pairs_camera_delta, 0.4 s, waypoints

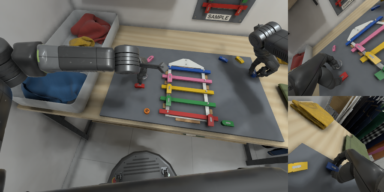R 553 -115 640, -1 52 85, 97 21 -12, 16, tips 15 32 124, 24 62 126, 6 63 125, -10 40 61, -21 40 55. L -11 -81 570, 0 52 86, -19 84 -51, 32, tips 15 -24 124, 24 -70 125, 7 -70 125, -10 -40 66, -22 -39 60. Base. Head -5 54. Camera 521, 1 -52 -86

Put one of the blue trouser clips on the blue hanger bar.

R: position x=-32 y=-19 z=-28 rotation rx=+0.5 ry=-12.0 rz=-20.4 grip=-15 thumb thumb_x=+2 thumb_y=+17 thumb_z=-6 index index_x=-1 index_y=-9 index_z=-3 middle middle_x=+0 middle_y=-8 middle_z=-3 ring ring_x=+0 ring_y=+0 ring_z=-3 little little_x=+0 little_y=+1 little_z=-2 | L: position x=-17 y=+10 z=+9 rotation rx=-0.2 ry=-5.4 rz=-7.6 grip=+1 thumb thumb_x=+0 thumb_y=+0 thumb_z=+0 index index_x=+0 index_y=+0 index_z=+0 middle middle_x=+0 middle_y=+0 middle_z=+0 ring ring_x=+0 ring_y=+0 ring_z=-1 little little_x=+0 little_y=+0 little_z=+0 | base forward=+0 left=+0 turn_left=+0.0 | head pan=+0.0 tilt=-0.1
